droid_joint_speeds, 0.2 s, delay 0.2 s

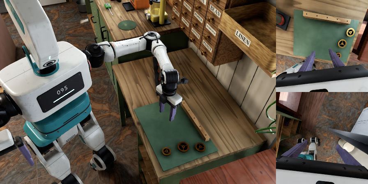R joints -2 123 34 117 -45 99 -125, 300 -310 396, -1 0 -100, -22 -97 0, 128. L joints 72 75 -70 112 -94 94 -62, 399 378 152, 0 1 -100, 99 -13 -1, 61. Torso joints 312. Base. Camera 852 -265 1128, -49 48 -72, 71 70 -2

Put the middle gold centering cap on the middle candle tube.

[0.00, 0.00, 0.00, 0.00, 0.00, 0.00, 0.00, 0.00, -0.06, -0.66, -0.11, -0.49, -0.23, -0.11, 0.03, 0.52, 0.000, 0.000, 0.000, 0.00]
